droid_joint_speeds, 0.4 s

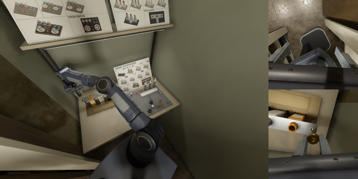R joints -6 76 41 27 -58 91 -150, 672 -66 194, 0 1 -100, 9 100 1, 26. L joints 6 -33 -12 112 -26 94 35, 169 386 390, 0 0 -100, 82 -57 0, 110. Torso joints 588. Base. Head -45 48. Camera 27 -55 780, 47 -47 -75, -71 -70 0

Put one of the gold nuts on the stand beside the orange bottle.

[0.08, 0.06, -0.04, 0.15, 0.00, -0.17, 0.08, 1.00, 0.00, 0.00, 0.00, 0.00, 0.00, 0.00, 0.00, 0.00, 0.000, 0.000, 0.000, 0.000, 0.00, 0.00]
